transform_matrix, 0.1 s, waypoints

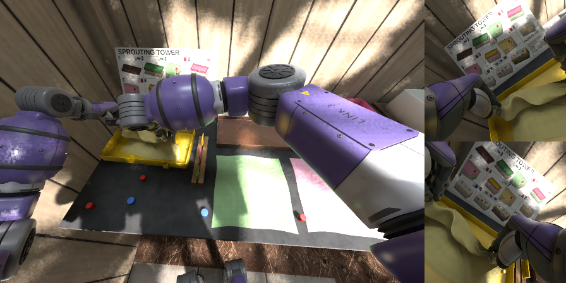R 549 80 81, 0 0 -100, 95 -31 0, 2, tips 15 30 124, 21 45 124, 5 48 125, -12 47 122. L 616 247 97, 5 -1 -100, -95 31 -5, 0, tips 13 -41 125, 21 -53 126, 4 -48 124, -13 -48 121. Base. Camera 169 -16 481, 61 -13 -78, -21 -98 0
right matrix: 0.309 0.951 -0.002 0.549 0.951 -0.309 0.002 0.080 0.001 -0.002 -1.000 0.081; gripper: 0.002; thumb: 0.015 0.030 0.124; index: 0.021 0.045 0.124; middle: 0.005 0.048 0.125; ring: -0.012 0.047 0.122
left matrix: -0.313 -0.949 0.046 0.616 -0.950 0.313 -0.005 0.247 -0.009 -0.045 -0.999 0.097; gripper: 0.000; thumb: 0.013 -0.041 0.125; index: 0.021 -0.053 0.126; middle: 0.004 -0.048 0.124; ring: -0.013 -0.048 0.121
base: 0.000 0.000 0.000

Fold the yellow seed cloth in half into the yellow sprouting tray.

right matrix: 0.311 0.950 0.008 0.545 0.951 -0.311 -0.001 0.082 0.002 0.008 -1.000 0.083; gripper: 0.000; thumb: 0.016 0.039 0.122; index: 0.020 0.040 0.122; middle: 0.005 0.045 0.124
left matrix: -0.313 -0.948 0.067 0.609 -0.950 0.313 -0.012 0.248 -0.010 -0.067 -0.998 0.091; thumb: 0.016 -0.054 0.120; index: 0.021 -0.043 0.122; ring: -0.013 -0.048 0.122
